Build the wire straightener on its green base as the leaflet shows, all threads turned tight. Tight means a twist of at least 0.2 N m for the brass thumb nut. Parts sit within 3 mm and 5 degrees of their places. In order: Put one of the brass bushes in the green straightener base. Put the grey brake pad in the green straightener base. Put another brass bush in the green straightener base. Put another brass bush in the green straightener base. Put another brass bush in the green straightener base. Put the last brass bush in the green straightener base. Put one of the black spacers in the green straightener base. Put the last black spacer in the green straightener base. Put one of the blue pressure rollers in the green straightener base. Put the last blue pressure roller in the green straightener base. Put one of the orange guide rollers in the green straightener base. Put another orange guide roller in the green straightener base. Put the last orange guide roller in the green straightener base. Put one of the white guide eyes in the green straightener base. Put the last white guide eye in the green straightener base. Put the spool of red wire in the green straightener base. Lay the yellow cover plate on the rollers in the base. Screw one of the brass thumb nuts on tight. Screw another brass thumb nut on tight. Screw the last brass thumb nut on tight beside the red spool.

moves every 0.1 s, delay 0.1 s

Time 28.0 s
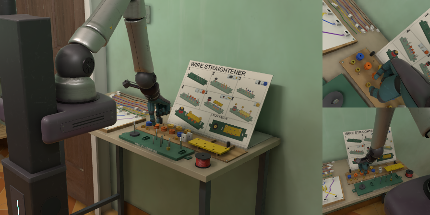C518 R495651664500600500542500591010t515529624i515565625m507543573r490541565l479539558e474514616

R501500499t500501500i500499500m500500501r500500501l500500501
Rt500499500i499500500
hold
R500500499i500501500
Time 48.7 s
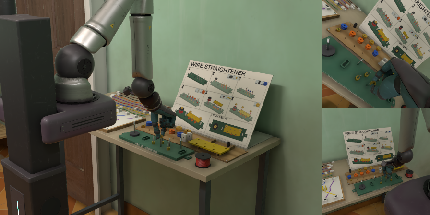C518 R500649624500600500563500577002t515534625i516558626m507544569r490541560l478541555e483510603

R500508499
R499510499
R499514499
R499517499e507519514
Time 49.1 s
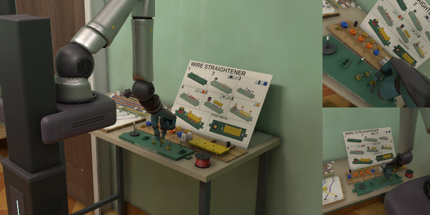C518 R500652624500600500563500577002t515534625i516558626m507544569r490541560l478541555e485513605

R500518499
R500516499
R500511499
hold
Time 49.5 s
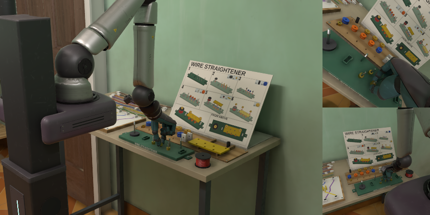C518 R500657624500600500563500577002t515534625i516558626m507544569r490541560l478541555e487519609

hold
hold
hold
Rt501502499i500498499
Rt500501500i500500501
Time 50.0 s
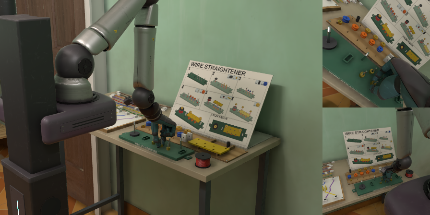C518 R500658623500600500563500577002t515534625i516558626m507544569r490541560l478541555e487519610

Rt500498500i500502500
Rt500496500i500504500
Rt500493500i499508499m500500502r500500501l500500501
Rt500496500i499508499r500500502l500500502
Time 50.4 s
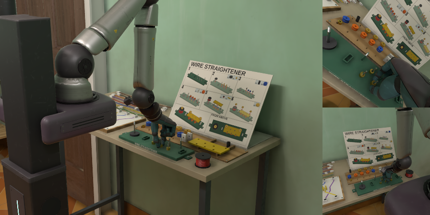C518 R500658623500600500563500577006t515531625i516560626m507544569r490541560l478541555e487519609

Rt500499500i499506499m500499503r500499504
Ri499501500m500500502
R500497499m500500502r500500502l501500501
R500492499i500498501m500500502r500500502
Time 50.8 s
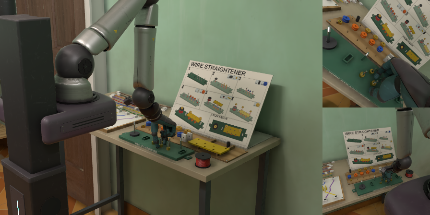C518 R500658623500600500563500577012t515528625i515567625m507543572r490540564l478540557e487519609

R499485500i500498500l500500501
R499477501500499500500m499501502
R496470509500497500500l500499501
R492465522500494500500
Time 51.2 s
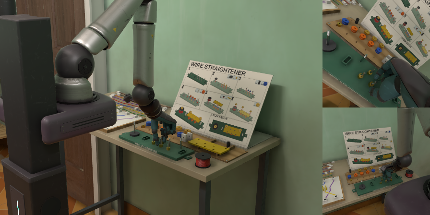C518 R500653624500600500563500578011t515528625i515565625m506543574r490540566l478540558e484513606

R487466538500490500500
R482473553500486500500l501500501
R479483563500483500500
R477493569500481500500l501500501
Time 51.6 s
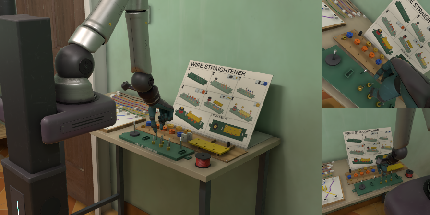C518 R496643636500600500554500584011t515528625i515565625m506544575r490540566l478540559e474505604

R477501571500481500500
R476507571500481500500
R476511570500482500500
R477515568501482500500
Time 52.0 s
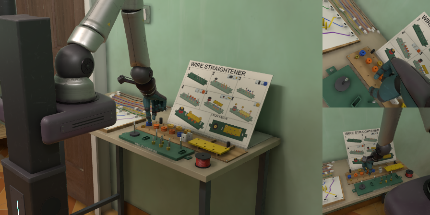C518 R488644659500600500535500594011t515528625i515565625m506544575r490540566l479540560e471508611

R479517561501484500500
R484517548501487500500
R489513532501491500500
R494508517
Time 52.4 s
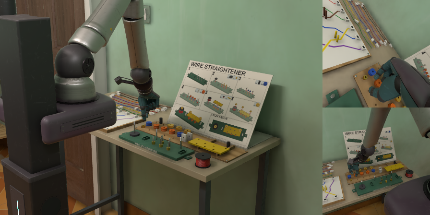C518 R482649678500600500519500598011t515528625i515565625m506544575r490540566l479540560e473516618

hold
hold
hold
hold
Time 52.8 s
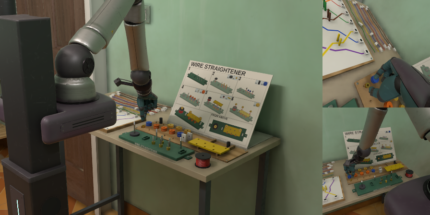C518 R480651681500600500516500599011t515528625i515565625m506544575r490540566l479540560e474518619

R500505499500495500500
R499511498500490500500
R499516498500486500500
R499518498500486500500
R500516499500489500500
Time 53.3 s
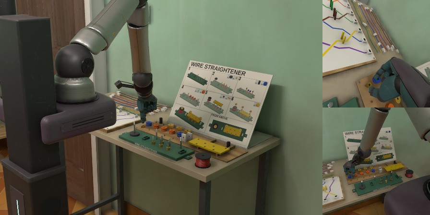C518 R480654681500600500506500600011t515528625i515565625m506544575r490540566l479540560e481523618

R500515499
R500510499
hold
hold
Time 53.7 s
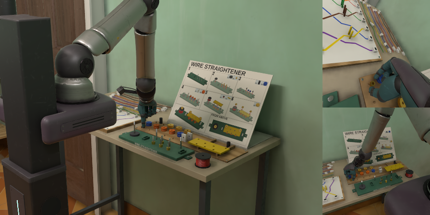C518 R480659681500600500498500600011t515528625i515565625m506544575r490540566l479540560e485527618

hold
Rt500506500i500495500
hold
Rt500506500i501494500
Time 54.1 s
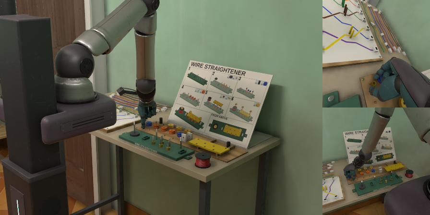C518 R480659681500600500498500600005t515532625i515562626m506544575r490540566l479540560e485527618

Rt500505500i501494500
Rt500501500i501496500
Rt501504498i501495498m500500499r500500499l500500499
R500499498t501505498m500500497r500500497l500500498
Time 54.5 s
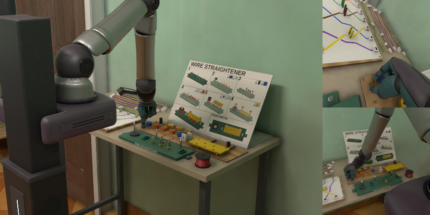C518 R480659681500600500498500600003t515534625i516559626m506544575r490540566l479540559e485527617

R500495498t501508498i501494498l500500497
R501490497m500500497r500500497
R504484491501499500500i500494499m500500497r500501498l500500498
R508481481500498500500
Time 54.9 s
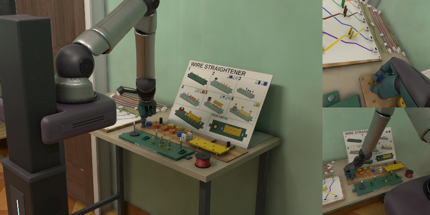C518 R481656679500600500498500600001t515535625i516559626m506544570r490540562l478540556e486525616

R516479466500496500500
R522478453500494500500m500500498r500501498
R527480443500493501500
R528482439500492501500
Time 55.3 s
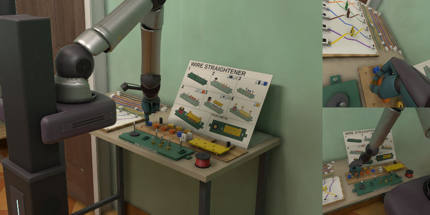C518 R487651668500600500493500600001t515535625i516559626m506544568r490541561l478540556e496520600

R528485439500492501500
R527487440500492500500
R528489440501492500500
R530490439501492500500e530555370
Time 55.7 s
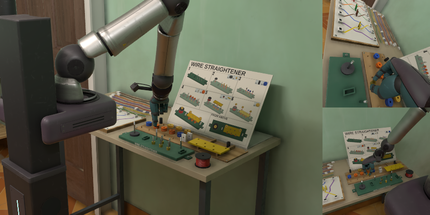C518 R495647649500600499484501599001t515535625i516559626m506544568r490541560l478540556e512526567

R531493438501492500500e515561374
R530497439501492500500e500559389
R524503449501493500500e493549418
R517508463500495500500e492537446
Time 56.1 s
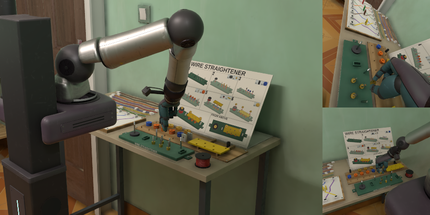C518 R505646630500600500475500597001t515535625i516559626m506544568r490541560l478540556e516544531

R510509479
R504506490
hold
hold
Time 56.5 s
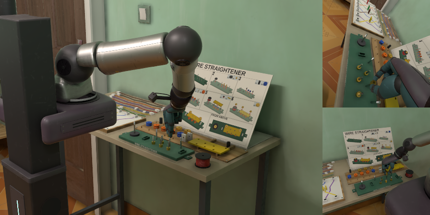C518 R508648625500600500473500596001t515535625i516559626m506544568r490541560l478540556e515550524

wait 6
R499500500
R499502500
R500504500
R499506500
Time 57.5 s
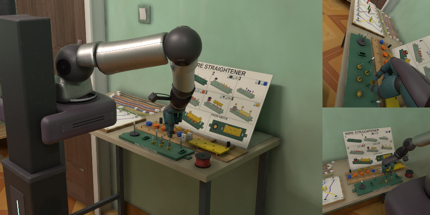C518 R508649625500600500473500596001t515535625i516559626m506544568r490541560l478540556e515550525

R499508500
R499510500
R499514500
R499517500
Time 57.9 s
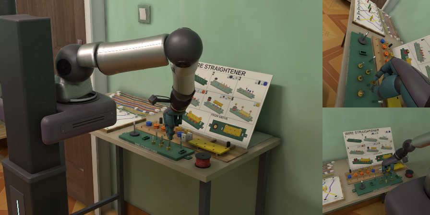C518 R508651625500600500473500596001t515535625i516559626m506544568r490541560l478540556e516552526

R499518500
R499516500
R499511500
hold
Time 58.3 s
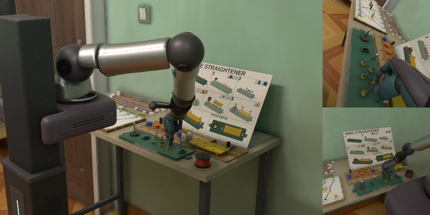C518 R508657625500600500473500596001t515535625i516559626m506544568r490541560l478540556e517555527

hold
hold
hold
Rt501503499i500497499
